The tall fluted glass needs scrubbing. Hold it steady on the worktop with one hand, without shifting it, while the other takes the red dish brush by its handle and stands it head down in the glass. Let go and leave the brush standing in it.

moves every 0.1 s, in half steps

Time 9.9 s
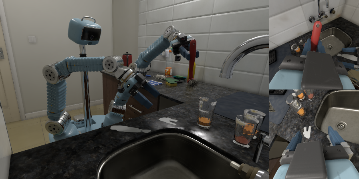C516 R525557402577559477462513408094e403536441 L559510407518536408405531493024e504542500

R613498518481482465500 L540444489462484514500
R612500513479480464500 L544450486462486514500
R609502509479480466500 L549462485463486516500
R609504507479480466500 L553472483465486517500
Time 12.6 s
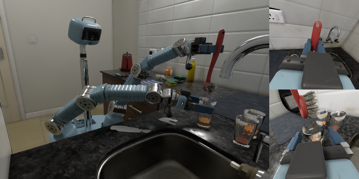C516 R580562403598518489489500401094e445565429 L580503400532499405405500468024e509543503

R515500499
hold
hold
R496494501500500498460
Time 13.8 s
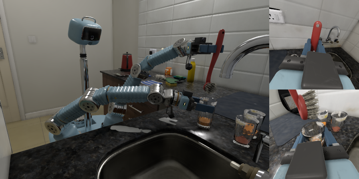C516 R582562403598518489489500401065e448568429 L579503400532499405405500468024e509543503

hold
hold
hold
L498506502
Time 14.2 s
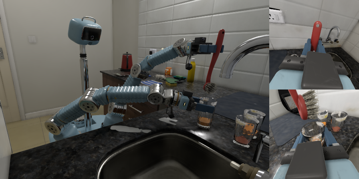C516 R582562403598518489489500401065e448568429 L579503400532499405405500468024e509543503

L497518503498500500500
L495532505
L495542503
L495550503
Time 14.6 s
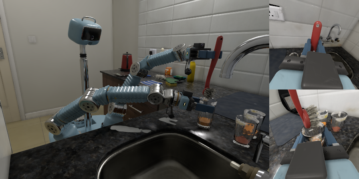C516 R582562403598517489489500401065e448568429 L579510401532498405405500468024e508542508

L496552501
L498552502
L498552502
L498554500
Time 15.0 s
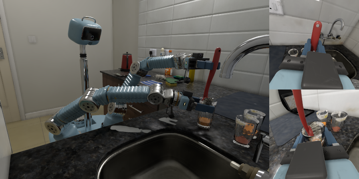C516 R582562403598517489489500401065e448568429 L579521401532498405405500468024e508541513

L496552501e499500512
L496548499e500500508
L496540499e501500504
L498530500
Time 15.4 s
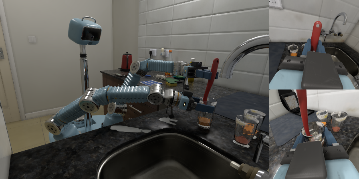C516 R582562403598517489489500401065e448568429 L579530401532499405405500468024e507541516

L498522500
L496510499
L496502499
hold
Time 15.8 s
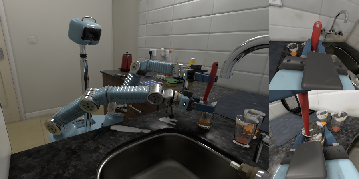C516 R582562403598517489489500401065e448568429 L579532401532499405405500468024e507541517

hold
L498496500498500500536
hold
L498496500
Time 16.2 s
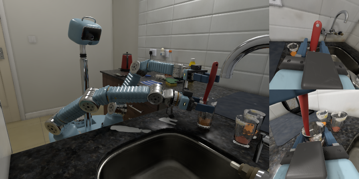C516 R582562403598517489489500401065e448568429 L579533401532498405405500468051e507541517

hold
hold
hold
R496496501 L497494503
L492492519
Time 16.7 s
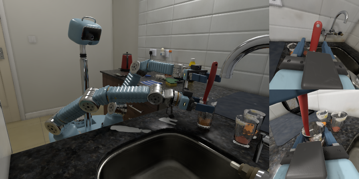C516 R582562403598517489489500401065e448568429 L579533401532498405405500468060e507541517

L485490538500502500515
L478484561
R496496501500502500529 L472478576500500500520
L471472584
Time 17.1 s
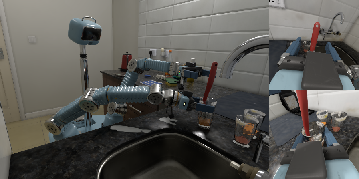C516 R582562403598517488488500401074e448567429 L575530413532497405405500468087e503539525

R496496501500500500500 L471468580500500500507
L477470564
R494498499 L481476547
R479494503 L488486526
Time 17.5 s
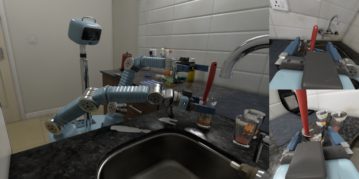C516 R581562403598517489488500401094e448567429 L572526424531498405405500469094e496537534

R460490505
R432484509 L496494501
R415482511
R407476511
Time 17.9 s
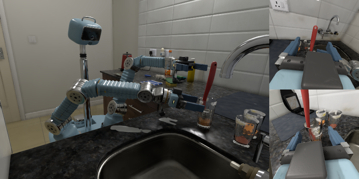C516 R569560405598517488488500401094e435556427 L571525425531498405405500469094e495537535

R411474512
R426476510
R443480507
R468486505
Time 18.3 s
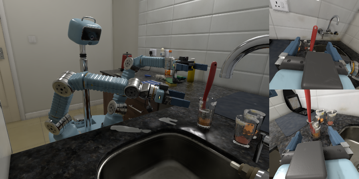C516 R556557406598517488488500401094e421547427 L571525425531498405405500469094e495537535

L498496502
R496496501
hold
hold
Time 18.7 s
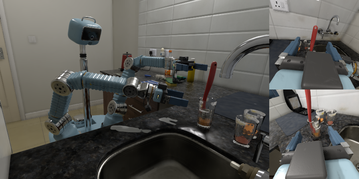C516 R555556406598517489488500401094e419546427 L571525425531498405405500469094e495537535

hold
hold
hold
hold
